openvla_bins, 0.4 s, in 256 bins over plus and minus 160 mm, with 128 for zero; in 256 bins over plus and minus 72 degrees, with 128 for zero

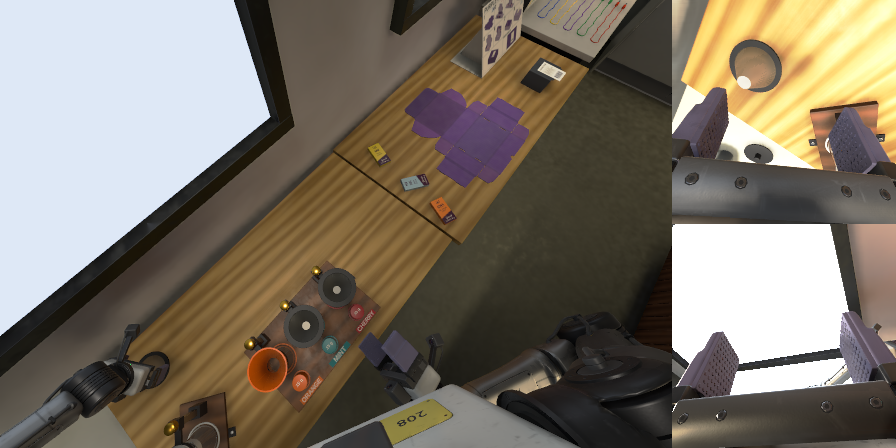R 81 223 483, -68 -72 9, -30 39 87, 94. L -505 376 676, -16 30 94, 96 27 8, 94. Base. Head -20 69. Camera 962, 0 -36 -93

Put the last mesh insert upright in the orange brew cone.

128 128 128 128 128 128 254 91 148 135 127 117 101 254 128 128 128 128 128
